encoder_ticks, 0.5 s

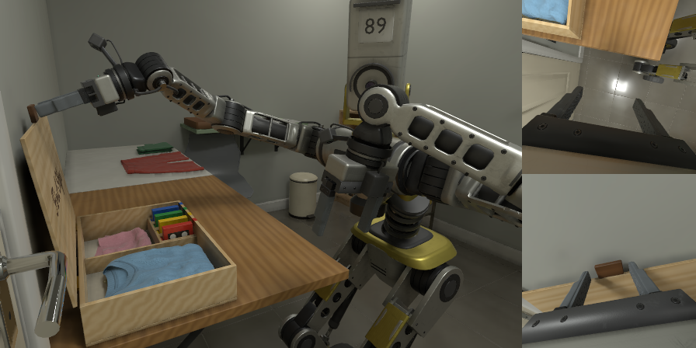R joints 106 10 -75 46 -134 55 42, 750 -100 370, 95 2 -31, 3 -100 0, 68. L joints 103 69 -68 129 -66 100 -26, 319 225 182, 14 -17 -97, -99 1 -14, 90. Torso joints 257. Base. Camera 690 638 423, -44 -86 -27, -89 46 1
3259,2159,1191,2571,523,2675,2528,68,3225,2837,1271,3515,1293,3188,1749,90,257,0,0,2048

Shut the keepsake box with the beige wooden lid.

3259,2146,1192,2542,527,2663,2515,68,3225,2837,1271,3515,1293,3188,1749,90,257,0,0,2048
